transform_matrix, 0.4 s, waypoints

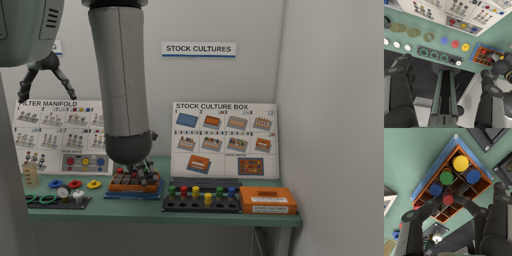R 418 -247 68, 0 0 -100, -83 -55 0, 20, tips 0 -19 144, 23 88 140, 0 18 147, -23 88 140. L 485 14 334, 0 0 -100, 0 -100 0, 126, tips 0 76 145, 23 -74 147, 0 -74 147, -23 -74 147. Base. Camera -487 -269 529, 93 -18 -32, -19 -98 1
right matrix: 0.551 -0.835 -0.002 0.418 -0.835 -0.551 0.002 -0.247 -0.003 0.001 -1.000 0.068; gripper: 0.020; thumb: 0.000 -0.019 0.144; index: 0.023 0.088 0.140; middle: 0.000 0.018 0.147; ring: -0.023 0.088 0.140
left matrix: 1.000 0.000 -0.002 0.485 0.000 -1.000 0.001 0.014 -0.002 -0.001 -1.000 0.334; gripper: 0.126; thumb: 0.000 0.076 0.145; index: 0.023 -0.074 0.147; middle: 0.000 -0.074 0.147; ring: -0.023 -0.074 0.147
base: 0.000 0.000 0.000

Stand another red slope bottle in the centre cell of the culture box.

right matrix: 0.551 -0.835 -0.005 0.416 -0.835 -0.551 0.001 -0.249 -0.003 0.004 -1.000 0.081; gripper: 0.026; thumb: 0.000 -0.022 0.144; index: 0.023 0.089 0.140; middle: 0.000 0.021 0.147; ring: -0.023 0.088 0.139
left matrix: 1.000 0.000 -0.003 0.485 0.000 -1.000 0.001 0.014 -0.003 -0.001 -1.000 0.334
